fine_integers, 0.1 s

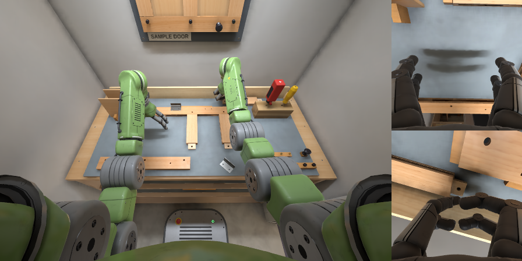R 746 -176 65, 32 -12 -94, -23 95 -20, 0, tips 0 0 147, 18 11 108, -18 11 109, -18 -11 108. L 533 221 80, 0 0 -100, 0 -100 0, 126, tips 18 74 147, 18 -74 147, -18 -74 147, -18 74 147. Base. Head 0 56. Camera 106 0 663, 56 0 -83, 0 -100 0
74563,-17551,6485,-3784,28024,-2299,0,39,49,14678,1842,1138,10838,-1842,1085,10859,-1842,-1096,10812,53301,22057,7959,31408,4,-31,12610,1842,7400,14657,1842,-7407,14654,-1842,-7407,14654,-1842,7408,14654,0,0,0,-16,9776

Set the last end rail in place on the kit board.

74613,-17520,5854,-3779,28013,-2301,0,50,11,14685,1842,1172,10866,-1842,1054,10894,-1842,-1158,10881,53341,22079,7389,31420,8,-13,12610,1842,7401,14657,1842,-7409,14653,-1842,-7409,14653,-1842,7409,14653,-4,3,-4,-18,9773
